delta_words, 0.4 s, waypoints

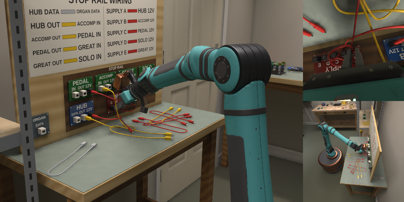R -136 435 1453, -62 64 46, -60 0 -80, 11. Base. Camera 1374, 0 27 96, 100 -1 0

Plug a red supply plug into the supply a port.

R near 1 tipaway 0 open 19 B500500500
